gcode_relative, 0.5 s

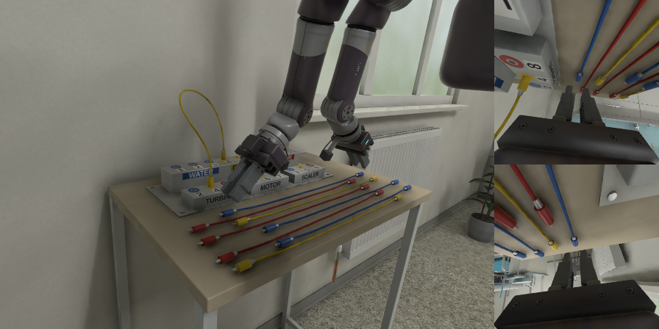R 450 -301 50, 0 -70 -71, 100 0 0, 18. L 453 167 50, 0 71 -70, -100 0 0, 18. Base. Camera 10 507 284, 73 -62 -30, -63 -78 6

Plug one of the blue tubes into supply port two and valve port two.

T1 G91 G1 X1.3 Y1.6 Z-25.5 A-0.3 B0.1 C-1.3 S17.6
T2 G91 G1 X0.0 Y0.2 Z-25.1 A0.0 B0.1 C-0.5 S18.0
